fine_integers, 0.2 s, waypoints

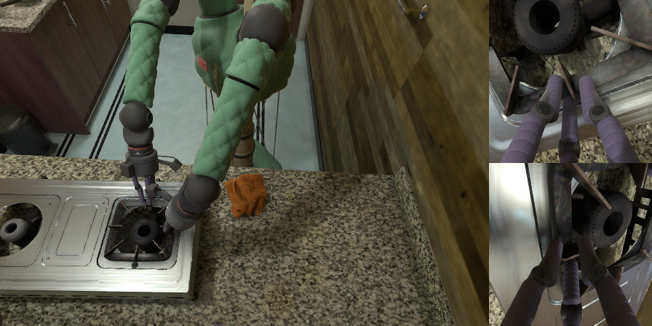R 637 365 1057, 31 40 -86, 6 90 43, 19. L 624 484 1056, 34 -26 -91, -61 -80 0, 19. Camera 664 828 1817, -36 -43 -83, -79 61 3
63660,36451,105729,1804,27715,6196,1944,62427,48405,105603,27840,-9405,6214,1940

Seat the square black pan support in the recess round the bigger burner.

62306,34819,110187,1772,27698,6202,1979,61004,48130,110196,27802,-9344,6257,1977
